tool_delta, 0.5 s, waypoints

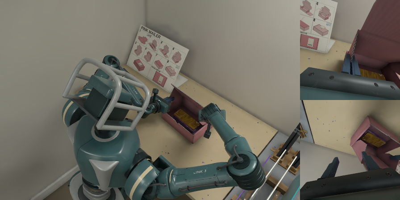R 299 869 732, 29 79 53, -96 23 18, 71. L 126 953 944, 70 25 67, 70 -4 -71, 2. Base. Camera 1089, 0 71 70, 100 -1 0

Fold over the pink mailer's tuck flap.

R445475497464536439515 L500500500500501500498 B499500500
